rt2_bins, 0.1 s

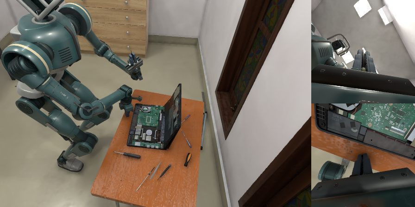R 368 58 12, -1 0 -100, 61 -79 0, 4. L 367 214 364, 0 -35 94, 59 76 29, 9. Base. Camera 685 -828 1069, -11 70 -71, 98 20 5

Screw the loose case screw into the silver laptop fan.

0 128 129 130 128 128 128 242 128 128 128 128 128 128 254 128 128 128
